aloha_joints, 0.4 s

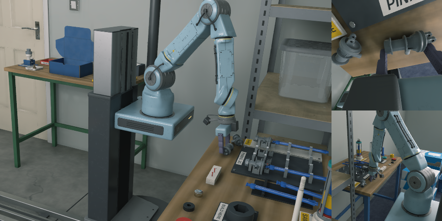R joints 21 35 -7 130 43 10 -67, 434 -175 12, 15 -3 -99, -10 -99 2, 68. Torso joints 511. Base. Camera 639 -1493 566, -32 89 -31, 93 36 7
[0.361, 0.612, -0.115, 2.276, 0.750, 0.167, -1.175, 0.94, 0.511, 0.000, 0.000, 0.000]

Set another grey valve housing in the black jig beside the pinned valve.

[0.362, 0.612, -0.116, 2.276, 0.749, 0.168, -1.175, 0.78, 0.511, 0.000, 0.000, 0.000]
